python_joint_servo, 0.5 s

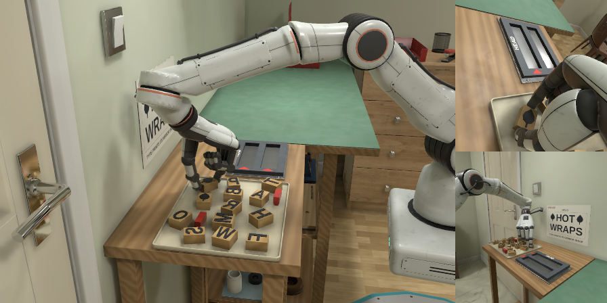R joints -25 41 66 -69 130 105, 623 147 831, 7 -5 -100, -58 -82 0, 19, tips 21 38 177, 22 97 178, 9 61 97, -14 57 86, -30 57 78. Torso joints 342. Base. Camera 286 1058 1320, 27 -88 -39, -96 -29 -1
arm.servo_j([-0.435, 0.717, 1.151, -1.204, 2.277, 1.836])
arm.gripper.move(0.019)
arm.move_thumb(0.021, 0.038, 0.177)
arm.move_index(0.022, 0.097, 0.178)
arm.move_middle(0.009, 0.061, 0.097)
arm.move_ring(-0.014, 0.057, 0.086)
arm.move_little(-0.030, 0.057, 0.078)
torso.move(0.342)
base.move(0.000, 0.000, 0.000)

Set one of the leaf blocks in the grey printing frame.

arm.servo_j([-0.434, 0.700, 1.113, -1.270, 2.365, 1.753])
arm.gripper.move(0.005)
arm.move_thumb(0.022, 0.046, 0.175)
arm.move_index(0.022, 0.090, 0.176)
arm.move_middle(0.009, 0.062, 0.090)
arm.move_ring(-0.014, 0.058, 0.081)
arm.move_little(-0.030, 0.059, 0.073)
